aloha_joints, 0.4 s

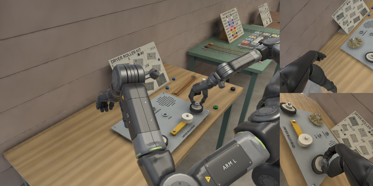R joints 82 62 -103 125 44 -47 52, 408 -180 82, 3 2 -100, 88 48 3, 20, tips 14 27 124, 24 64 125, 7 61 125, -10 43 56, -22 42 51. L joints 58 73 -28 109 81 -86 14, 438 379 305, 0 0 -100, -97 25 0, 96, tips 15 12 123, 21 -106 124, 4 -106 125, -13 -107 122, -28 -104 102. Torso joints 361. Base. Camera -23 797 774, 56 -65 -52, -76 -65 -1
[1.008, 1.275, -0.487, 1.895, 1.417, -1.501, 0.244, 1.00, 0.015, 0.012, 0.123, 0.021, -0.106, 0.124, 0.004, -0.106, 0.125, -0.013, -0.107, 0.122, -0.028, -0.104, 0.102, 1.435, 1.088, -1.800, 2.188, 0.772, -0.824, 0.909, 0.21, 0.014, 0.027, 0.124, 0.024, 0.064, 0.125, 0.007, 0.061, 0.125, -0.010, 0.043, 0.056, -0.022, 0.042, 0.051, 0.361, 0.000, 0.000, 0.000]

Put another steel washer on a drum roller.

[1.008, 1.275, -0.487, 1.895, 1.417, -1.501, 0.244, 1.00, 0.015, 0.012, 0.123, 0.021, -0.106, 0.124, 0.004, -0.106, 0.125, -0.013, -0.107, 0.122, -0.028, -0.104, 0.102, 1.421, 1.084, -1.802, 2.183, 0.753, -0.817, 0.917, 0.20, 0.014, 0.026, 0.124, 0.024, 0.065, 0.125, 0.006, 0.062, 0.125, -0.010, 0.042, 0.056, -0.022, 0.042, 0.051, 0.361, 0.000, 0.000, 0.000]
